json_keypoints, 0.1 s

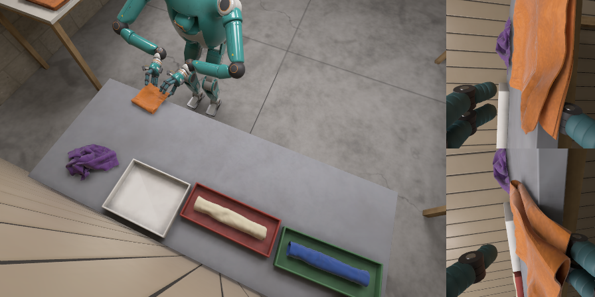R 542 -52 25, 97 22 -13, -14 3 -99, 43, tips 0 -31 145, 12 30 146, -12 30 146. L 546 59 24, 97 -21 -14, -14 0 -99, 43, tips 0 30 145, 12 -30 147, -12 -30 147. Base. Camera 1179 698 1116, -39 -16 -91, -42 91 2
{"right": {"points": [425.9, -77.7, 40.2, 546.4, -52.6, 56.3, 537.8, -50.9, -6.5], "thumb": [0.0, -30.6, 145.3], "index": [11.5, 29.8, 146.4], "middle": [-11.5, 29.9, 146.3]}, "left": {"points": [429.4, 83.7, 40.9, 541.0, 58.5, -7.3, 550.1, 58.6, 55.4], "thumb": [0.0, 30.2, 145.3], "index": [11.5, -30.2, 146.7], "middle": [-11.5, -30.4, 146.6]}, "base": [0.0, 0.0, 0.000]}

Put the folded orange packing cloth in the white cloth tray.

{"right": {"points": [425.0, -77.2, 37.2, 545.4, -52.1, 52.3, 537.0, -50.5, -8.5], "thumb": [0.0, -29.6, 145.3], "index": [11.5, 29.2, 146.4], "middle": [-11.5, 29.2, 146.2]}, "left": {"points": [429.4, 83.7, 37.9, 541.1, 58.5, -9.2, 549.9, 58.6, 51.2], "thumb": [0.0, 29.0, 145.4], "index": [11.5, -28.8, 146.0], "middle": [-11.5, -28.9, 145.8]}, "base": [0.2, -0.1, 0.000]}
